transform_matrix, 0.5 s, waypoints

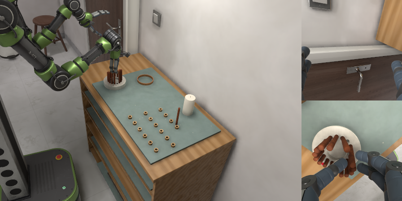R 567 35 1002, -4 -3 -100, -52 -85 5, 13, tips 0 -16 145, 12 14 146, -12 15 146. L 576 327 1161, 91 19 -38, -37 -8 -93, 126, tips 0 75 145, 12 -74 147, -12 -74 147. Base. Camera 229 -1209 1825, 33 70 -63, 92 -37 6
right matrix: 0.851 -0.523 -0.045 0.567 -0.524 -0.851 -0.026 0.035 -0.024 0.046 -0.999 1.002; gripper: 0.013; thumb: 0.000 -0.016 0.145; index: 0.012 0.014 0.146; middle: -0.012 0.015 0.146
left matrix: 0.211 -0.367 0.906 0.576 -0.978 -0.084 0.193 0.327 0.005 -0.927 -0.376 1.161; gripper: 0.126; thumb: 0.000 0.075 0.145; index: 0.012 -0.074 0.147; middle: -0.012 -0.074 0.147
base: 0.000 0.000 0.000

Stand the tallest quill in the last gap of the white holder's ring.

right matrix: 0.963 -0.269 -0.010 0.581 -0.269 -0.963 -0.009 0.032 -0.007 0.011 -1.000 1.015; index: 0.012 0.015 0.146
left matrix: 0.211 -0.367 0.906 0.576 -0.978 -0.084 0.193 0.327 0.006 -0.927 -0.376 1.161
